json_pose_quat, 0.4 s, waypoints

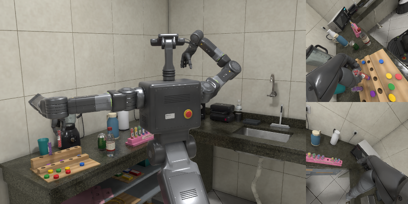R 390 -328 540, 0 0 -100, 100 0 0, 96, tips 15 -12 123, 21 106 124, 4 106 125, -13 107 122, -28 104 102. L 330 529 204, -1 0 -100, -49 87 1, 13, tips 15 -32 124, 24 -58 126, 6 -61 125, -10 -41 57, -22 -41 52. Base. Camera -1296 643 681, 90 -38 -19, -40 -92 -1
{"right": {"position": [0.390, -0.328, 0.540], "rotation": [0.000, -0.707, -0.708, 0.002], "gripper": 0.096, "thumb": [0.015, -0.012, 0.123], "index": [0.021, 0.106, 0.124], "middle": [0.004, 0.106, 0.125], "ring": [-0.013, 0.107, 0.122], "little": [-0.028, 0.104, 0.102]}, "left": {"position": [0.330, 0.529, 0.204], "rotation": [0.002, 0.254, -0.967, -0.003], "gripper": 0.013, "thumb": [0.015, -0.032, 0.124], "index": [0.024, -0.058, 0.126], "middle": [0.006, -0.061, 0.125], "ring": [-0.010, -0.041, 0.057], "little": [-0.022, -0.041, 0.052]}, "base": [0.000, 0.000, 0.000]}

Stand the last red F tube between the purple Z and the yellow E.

{"right": {"position": [0.391, -0.328, 0.540]}, "left": {"position": [0.372, 0.431, 0.224], "rotation": [0.002, 0.378, -0.926, 0.002], "gripper": 0.000, "thumb": [0.017, -0.045, 0.120], "index": [0.022, -0.049, 0.123], "middle": [0.006, -0.057, 0.123], "ring": [-0.011, -0.043, 0.055], "little": [-0.022, -0.042, 0.051]}}
